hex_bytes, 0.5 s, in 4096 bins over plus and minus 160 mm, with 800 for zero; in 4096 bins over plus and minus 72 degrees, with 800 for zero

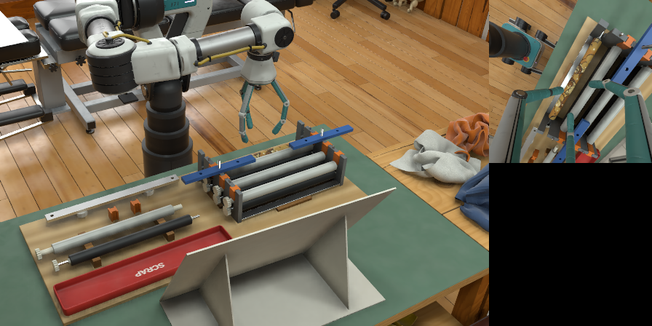R 60 834 1318, 0 100 0, 51 0 -86, 67, tips 0 -23 199, 42 25 199, -42 24 200. Base. Camera 958, 2 58 81, 100 -4 0

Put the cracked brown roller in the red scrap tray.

7FE7F59A88008008009DA800800800800800800800800800800800800
